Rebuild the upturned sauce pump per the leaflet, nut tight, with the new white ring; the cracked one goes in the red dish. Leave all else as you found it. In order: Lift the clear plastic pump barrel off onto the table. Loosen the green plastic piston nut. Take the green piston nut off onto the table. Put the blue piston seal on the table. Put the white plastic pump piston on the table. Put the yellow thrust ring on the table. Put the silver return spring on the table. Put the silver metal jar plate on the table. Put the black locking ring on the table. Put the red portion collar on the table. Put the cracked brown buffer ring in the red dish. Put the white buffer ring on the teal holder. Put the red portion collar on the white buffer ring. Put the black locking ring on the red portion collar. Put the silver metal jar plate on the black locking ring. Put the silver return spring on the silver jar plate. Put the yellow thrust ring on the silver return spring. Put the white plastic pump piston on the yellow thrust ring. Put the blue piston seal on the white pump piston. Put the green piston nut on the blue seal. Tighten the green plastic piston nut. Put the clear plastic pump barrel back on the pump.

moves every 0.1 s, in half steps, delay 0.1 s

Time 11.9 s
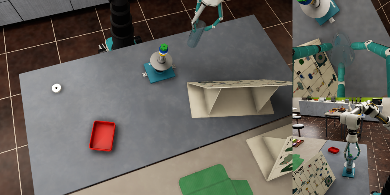C568 R561675401499600500572500570045t500473699i525515699m474515699e472590396

R510628508500496498500
R505630505
R501624504
R500614502
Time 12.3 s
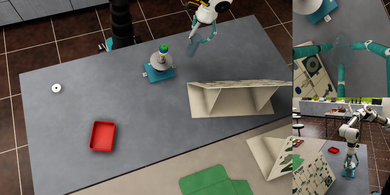C568 R563698402500600500570500571045t500473699i525515699m474515699e476600393

R501592504
R501564504
R501536504t500506499i492495498m509494498
R500518502t500501500i500500501m500500501
